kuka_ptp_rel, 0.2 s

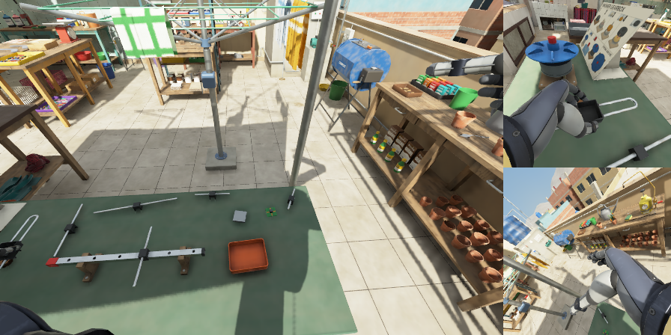R joints 127 63 -78 140 -117 97 -19, 460 -209 634, 81 48 -33, 48 -87 -11, 96, tips 15 -12 123, 21 106 124, 4 106 125, -13 107 122, -28 104 102. L joints -33 44 45 70 20 -33 99, 249 840 99, 61 23 -76, 34 -94 0, 29, tips 15 -17 124, 15 -76 125, 6 -45 63, -10 -42 57, -22 -41 51. Torso joints 825. Base. Camera 131 17 721, 71 14 -69, 20 -98 0

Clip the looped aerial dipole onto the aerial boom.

R: PTP_REL {A1 0.00, A2 -0.08, A3 -0.01, A4 -0.03, A5 -0.01, A6 0.03, A7 0.03}
L: PTP_REL {A1 -2.59, A2 -2.68, A3 3.19, A4 11.66, A5 -1.79, A6 -8.22, A7 1.42}
L: GRIP(13.5)
L: SET_thumb({thumb_x 0.4, thumb_y -2.3, thumb_z -0.5})
L: SET_index({index_x 0.4, index_y 2.2, index_z -0.8})
